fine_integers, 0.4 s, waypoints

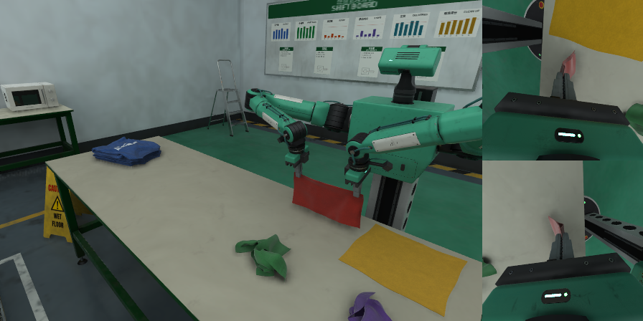R 334 -273 960, -27 0 -96, -96 0 27, 2. L 333 -19 962, -26 0 -96, 96 0 -26, 2. Base. Camera 1298 297 1459, -67 -64 -37, -69 72 0
33370,-27293,96015,20762,-20797,-2868,237,33276,-1902,96188,-20762,-20787,2764,233,0,0,0

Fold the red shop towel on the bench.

32389,-27273,96489,20524,-20592,-3105,42,32232,-1781,96608,-20564,-20590,3078,2,-9,9,0
